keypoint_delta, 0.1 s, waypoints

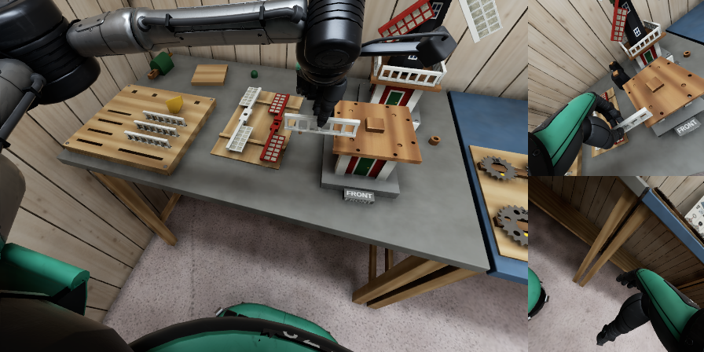R 451 646 -139, -1 100 1, 29 -1 96, 96, tips 15 -12 123, 21 106 124, 4 106 125, -13 107 122, -28 104 102. L 98 283 337, 0 100 1, -21 1 -98, 4, tips 15 -37 124, 23 -56 125, 6 -56 125, -10 -42 56, -22 -42 51. Base. Head 17 49. Camera 1315, -2 81 59, 100 3 0

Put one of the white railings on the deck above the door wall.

R500500500500500499499500499t500500500i500500500m500500500r500500500l500500500 L595498482502499504499499495t501492498i499504499m500504498r500501501l500500500 B500499501 E499499
